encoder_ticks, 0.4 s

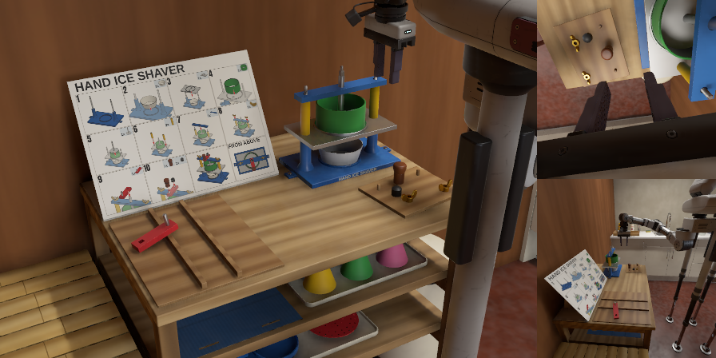R joints 66 104 -75 102 -73 101 -56, 707 -105 253, 1 0 -100, 99 10 1, 40. Torso joints 579. Camera -430 697 740, 80 -36 -47, -43 -90 -2
2796,3233,1193,3207,1214,3197,1408,40,579

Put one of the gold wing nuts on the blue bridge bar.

2960,3168,1103,3383,1144,3099,1344,30,579
